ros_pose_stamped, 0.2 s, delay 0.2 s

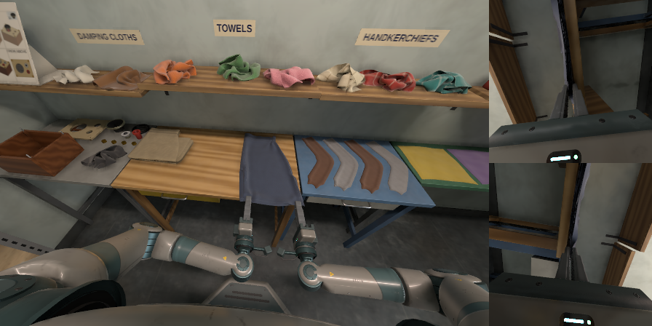R 491 -187 793, 100 0 -10, 10 0 100, 5. L 493 26 793, 100 0 -9, -9 0 -100, 12. Base. Camera 132 7 1434, 67 7 -74, 10 -100 0
right_pose: {position: {x: 0.4910, y: -0.1872, z: 0.7930}, orientation: {x: 0.523, y: 0.524, z: 0.475, w: 0.476}}
right_gripper: {position: 0.0049}
left_pose: {position: {x: 0.4928, y: 0.0255, z: 0.7932}, orientation: {x: -0.523, y: 0.522, z: -0.476, w: 0.476}}
left_gripper: {position: 0.0116}
base: {forward: 0.0000, left: 0.0000, turn_left: 0.000}

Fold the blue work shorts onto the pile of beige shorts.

right_pose: {position: {x: 0.5165, y: -0.1870, z: 0.8415}, orientation: {x: 0.553, y: 0.553, z: 0.442, w: 0.440}}
right_gripper: {position: 0.0000}
left_pose: {position: {x: 0.5165, y: 0.0254, z: 0.8412}, orientation: {x: -0.552, y: 0.554, z: -0.440, w: 0.442}}
left_gripper: {position: 0.0063}
base: {forward: 0.0000, left: 0.0000, turn_left: -0.001}
